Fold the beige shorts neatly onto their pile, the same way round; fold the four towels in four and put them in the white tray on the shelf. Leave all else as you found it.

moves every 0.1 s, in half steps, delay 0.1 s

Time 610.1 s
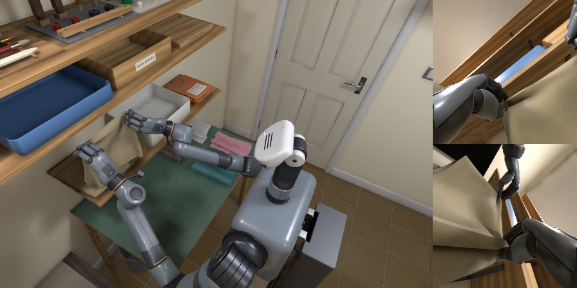C546 R428681452413490549463447423000t517546623i525563624m506560626r487554621e555741447 L401681404413511548510599495000t517446618i525434624m506437625r486439621e486746316

B511500500
B526500500
B539500500
B546500500
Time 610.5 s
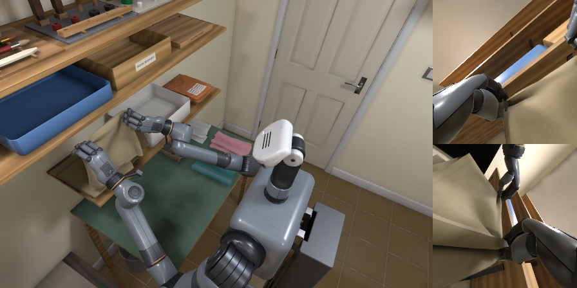C546 R425680453413489549464447423000t517546623i525563624m506560626r487554621e550741450 L398679405413510548509599495000t517446618i525434624m506437625r486439621e482746319

B545500500
B537500500
B522500500
hold
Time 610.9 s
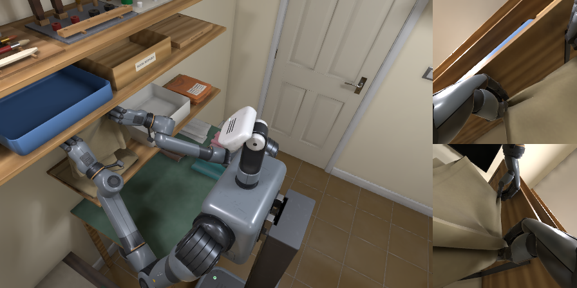C546 R405683464413491549463447424000t517546623i525563624m506560626r487554621e534741459 L378682416413512548510599494000t517446618i525434624m506437625r486439621e466746328

hold
hold
hold
hold
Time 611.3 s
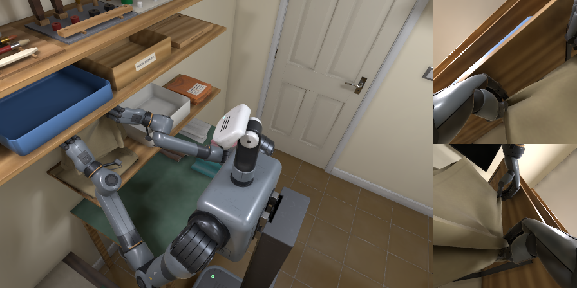C546 R406681464413489549463447423000t517546623i525563624m506560626r487554621e533741460 L379681416413511549509599495000t517446618i525434624m506437625r486439621e465747329

hold
hold
hold
hold
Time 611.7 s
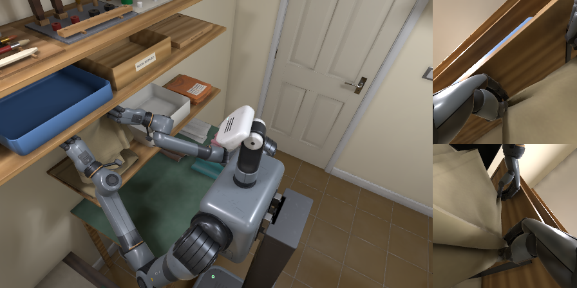C546 R404682465413490549463447423000t517546623i525563624m506560626r487554621e533741460 L377682417413511548510599494000t517446618i525434624m506437625r486439621e464746329

hold
L506496497
hold
R493504504 L493504504
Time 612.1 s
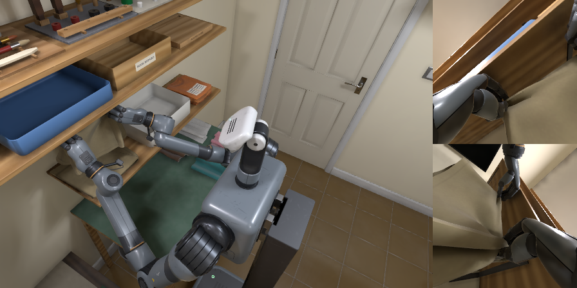C546 R407681463413489549463447423000t517546623i525563624m506560626r487554621e533741460 L380680415413511548509599495000t517446618i525434624m506437625r486439621e464746329

hold
hold
hold
hold
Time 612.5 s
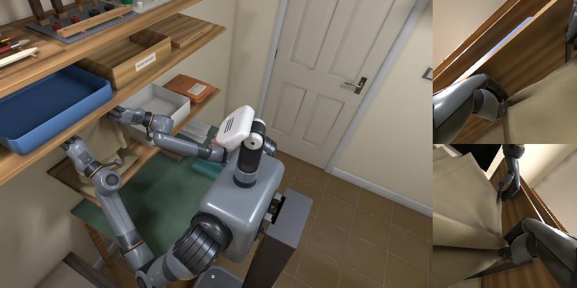C546 R405682464413490549463447423000t517546623i525563624m506560626r487554621e533741460 L378681416413511548510599495000t517446618i525434624m506437625r486439621e464746329

hold
hold
hold
hold
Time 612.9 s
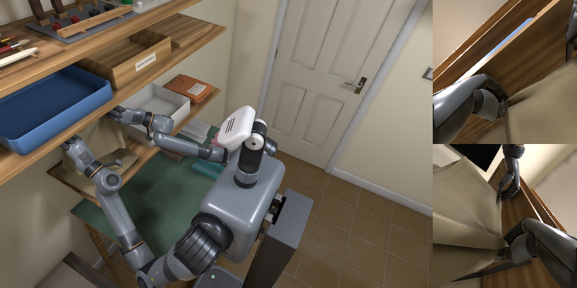C546 R405681464413490549463447423000t517546623i525563624m506560626r487554621e533741460 L378681416413511548510599495000t517446618i525434624m506437625r486439621e464746329

hold
hold
hold
hold
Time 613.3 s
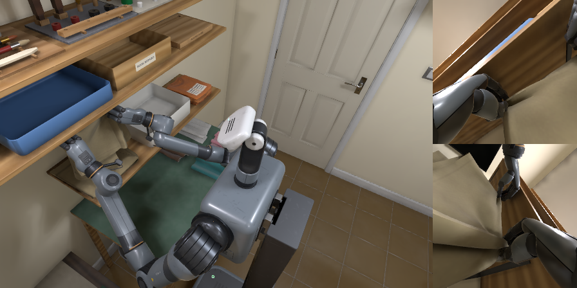C546 R406681464413490549463447423000t517546623i525563624m506560626r487554621e533741460 L379681416413511548509599495000t517446618i525434624m506437625r486439621e464746329

hold
hold
hold
hold
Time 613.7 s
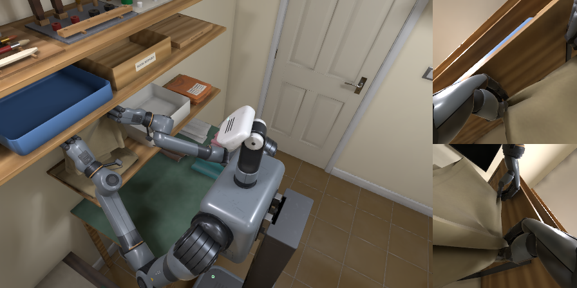C546 R405681464413490549463447423000t517546623i525563624m506560626r487554621e533741460 L378681416413511548510599495000t517446618i525434624m506437625r486439621e464746329

hold
hold
hold
hold
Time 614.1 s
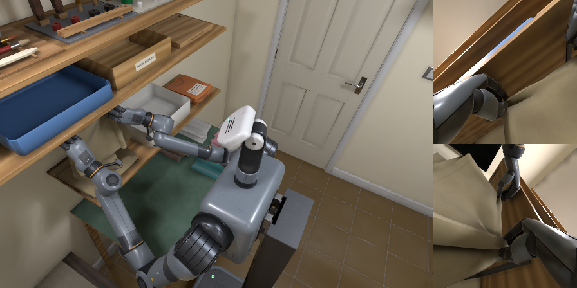C546 R405681464413490549463447423000t517546623i525563624m506560626r487554621e533741460 L379681416413511548510599495000t517446618i525434624m506437625r486439621e464746329

hold
hold
hold
hold
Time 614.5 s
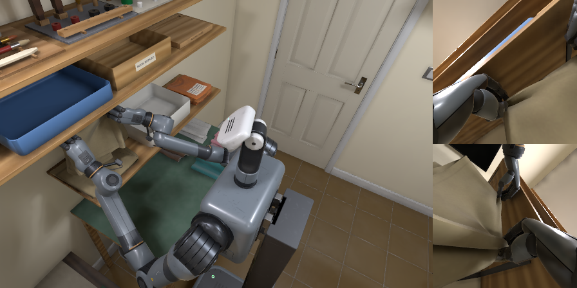C546 R405681464413490549463447423000t517546623i525563624m506560626r487554621e533741460 L378681416413511548510599495000t517446618i525434624m506437625r486439621e464746329

hold
hold
hold
hold
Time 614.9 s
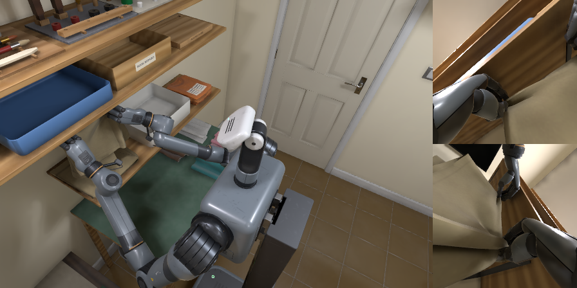C546 R405681464413490549463447423000t517546623i525563624m506560626r487554621e533741460 L378681416413511548510599495000t517446618i525434624m506437625r486439621e464746329

hold
hold
hold
hold
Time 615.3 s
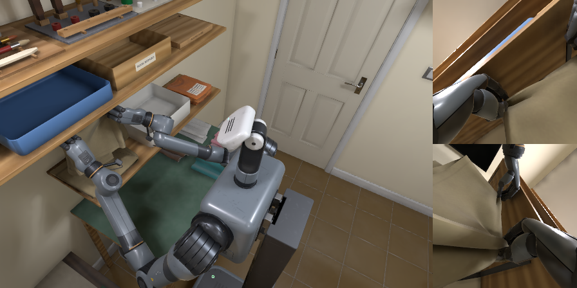C546 R405681464413490549463447423000t517546623i525563624m506560626r487554621e533741460 L378681416413511548510599495000t517446618i525434624m506437625r486439621e464746329

R486498508 L487498507
R473498517 L473498515
R465500521 L464498520
R462500521 L462500521
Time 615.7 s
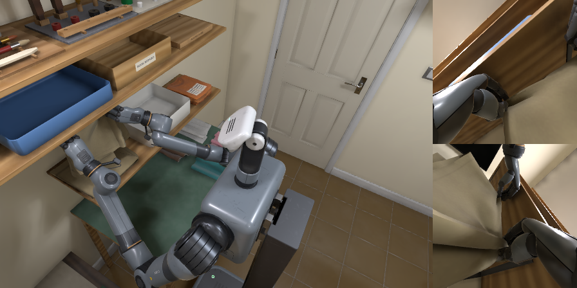C546 R403681465413489549463447423000t517546623i525563624m506560626r487554621e530740460 L376680417413511548509599495000t517446618i525434624m506437625r486439621e461745330

R464498520 L464498520
R468496519 L468496519
R471496519 L468496519
R470496520 L468498519
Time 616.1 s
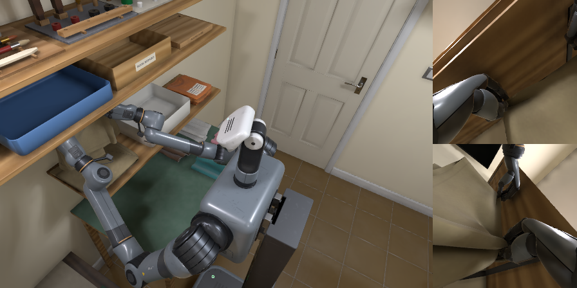C546 R394681470413490549463447423000t517546623i525563624m506560626r487554621e524736461 L368680422413511548510599495000t517446618i525434624m506437625r486439621e454740332

R467498520 L467498520
R465498519 L465498519
R465498519 L465498519
R467498520 L467498520500502503500
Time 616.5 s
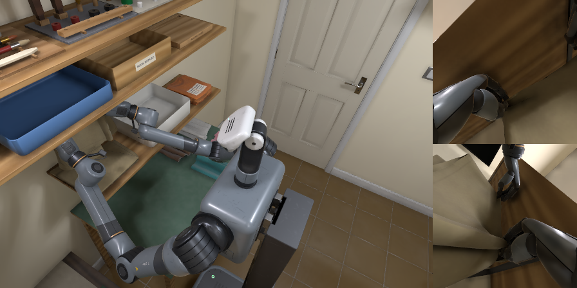C546 R387681474413490549463447423000t517546623i525563624m506560626r487554621e518732461 L360680426413511548510599495000t517446618i525434624m506437625r486439621e448734334

R468498519 L468496519
R468496519 L467496517500500500500
R468496519 L467498520
R467498520 L468498522
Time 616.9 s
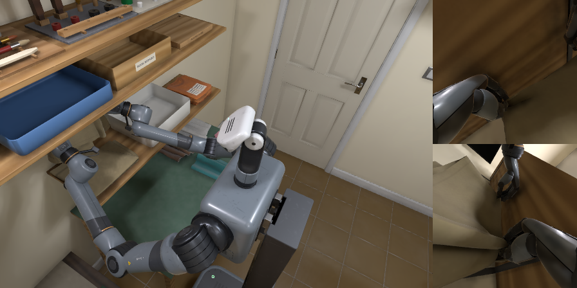C546 R380681478413490549463447423000t517546623i525563624m506560626r487554621e512728462 L352680431413510549509599495000t517446618i525434624m506437625r486439621e442727336

R467498520 L468498519
R468498519 L468498519
R468496519 L467498520
R470496517 L470496517
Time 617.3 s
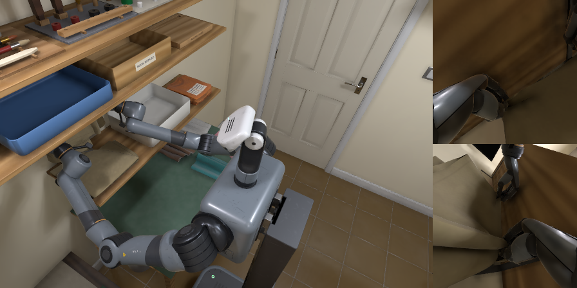C546 R372680483413489549463447423000t517546623i525563624m506560626r487554621e505722461 L345680435413510549509599495000t517446618i525434624m506437625r486439621e437719339

R483498511 L481498509
L496498504
hold
hold
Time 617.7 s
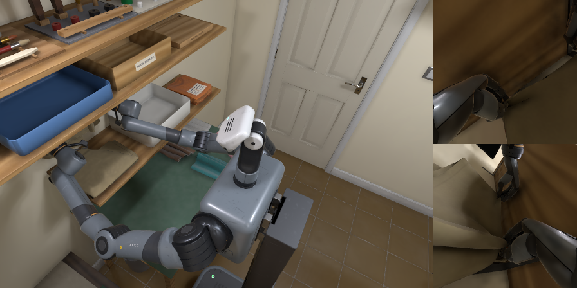C546 R368681486413490549463447423000t517546623i525563624m506560626r487554621e502718460 L340680438413510549509599495000t517446618i525434624m506437625r486439621e435714342

R501496499 L503498497
hold
hold
hold
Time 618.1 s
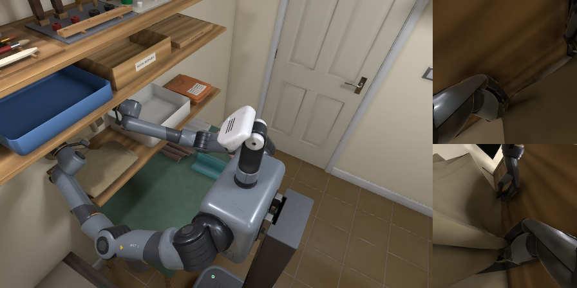C546 R368680485413490549463448423000t517546623i525563624m506560626r487554621e501717460 L341680438413510549509599495000t517446618i525434624m506437625r486439621e435714342

hold
hold
hold
hold
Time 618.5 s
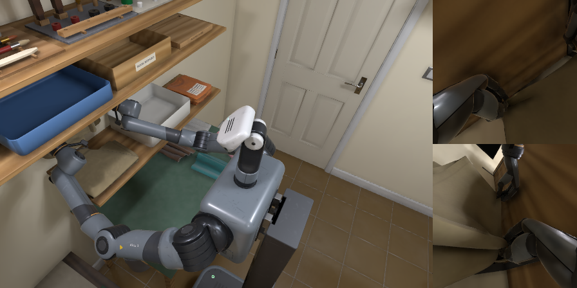C546 R368680485413490549463448423000t517546623i525563624m506560626r487554621e501717460 L340680438413510549509599495000t517446618i525434624m506437625r486439621e435714342

hold
hold
hold
R511514495499500499500 L509514495500502500500
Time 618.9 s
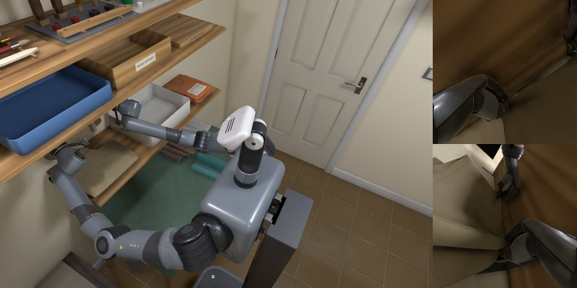C546 R368680485413490549463448423000t517546623i525563624m506560626r487554621e501717460 L340680438413510549509599495000t517446618i525434624m506437625r486439621e435714342

R522528488495500494500 L517530489499502499500
R526536487495500491500 L523536487496500496500
R526532484495500491500 L525532485497500494500
R527532485495500491500 L525532485499500496500
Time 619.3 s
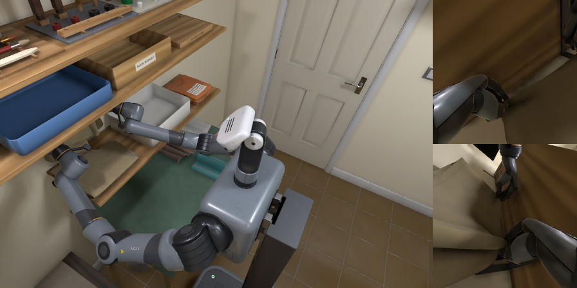C546 R371686483413494549461447425000t517546623i525563624m506560626r487554621e506722461 L343685436414513549511599493000t517446618i525434624m506437625r486439621e436718339

R527530485495500491500 L526532487499500496500
R526530487495500491500 L527530485497500494500e527540485
R526530484495500491500 L527530483497500494500e530542485
R529530484496500490500 L527532483497500494500
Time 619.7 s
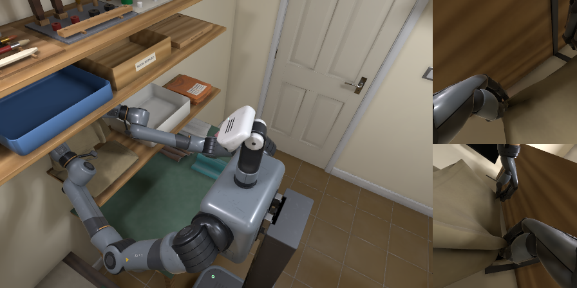C546 R376693480413502549457446427000t517546623i525563624m506560626r487554621e512727462 L349693433414517549515598491000t517446618i525434624m506437625r486439621e441726336

R529530484496500490500 L529530484496500496500
R527530485493500490500 L529530484496500496500
R526530484493500490500 L526530484497500494500
R526530484495500491500 L526532484496500493500
